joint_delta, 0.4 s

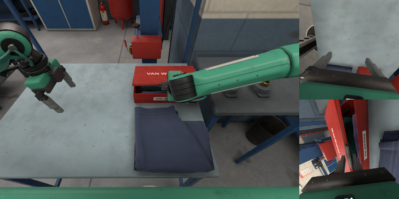R joints 100 33 -112 126 -143 76 16, 576 -86 141, 74 6 -67, -67 0 -74, 25. L joints 70 67 -56 124 -84 99 -34, 461 303 200, 1 -15 -99, 100 0 1, 110. Torso joints 608. Base. Head 0 50. Camera 132 1 575, 64 0 -77, 0 -100 0

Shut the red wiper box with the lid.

R469493483504441516527500 B500500500 E500499
